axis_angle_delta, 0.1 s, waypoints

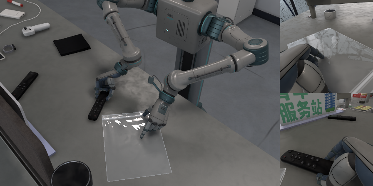R 648 -13 15, 56 29 -78, 45 -89 0, 16, tips 15 22 122, 14 71 123, 6 35 84, -8 31 75, -18 31 67. L 650 226 12, 26 -43 -86, -83 -55 2, 65, tips 16 11 121, 16 -103 118, 6 -36 87, -8 -31 78, -18 -32 70. Camera 1231 681 908, -55 -46 -70, -65 76 2

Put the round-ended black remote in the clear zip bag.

right position: 0.1 0.1 -0.2; rotation: -0.03 1.00 -0.05 0.1; gripper: 0.1; thumb: 0.4 3.5 -1.4; index: 0.7 -3.7 -1.3; middle: 0.0 -0.2 -0.4; ring: 0.0 -0.1 -0.4; little: 0.2 0.0 -0.4
left position: 0.1 0.1 -0.6; rotation: 0.88 -0.44 0.16 0.7; gripper: 6.3; thumb: -0.6 -0.3 0.0; index: 0.0 0.0 0.0; middle: 0.1 0.0 0.0; ring: 0.0 0.0 0.0; little: 0.1 0.0 0.0
